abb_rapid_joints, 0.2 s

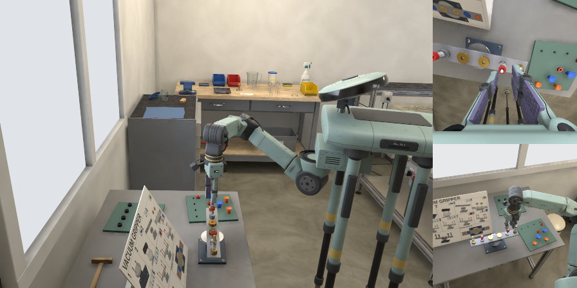R joints 22 117 -73 100 -61 100 59, 595 263 187, 0 0 -100, 44 -90 0, 27. Torso joints 616. Base. Camera 345 1441 860, 19 -91 -36, -98 -22 4
MoveAbsJ [21.7,116.5,-73.5,100.3,-60.6,99.6,59.0], vmax, fine, tool0;
g_MoveTo 27.0;
Set_torso [616.4];
Set_base [0.0,0.0,0.0];

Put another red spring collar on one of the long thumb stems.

MoveAbsJ [25.8,117.0,-71.2,98.8,-59.7,102.2,55.5], vmax, fine, tool0;
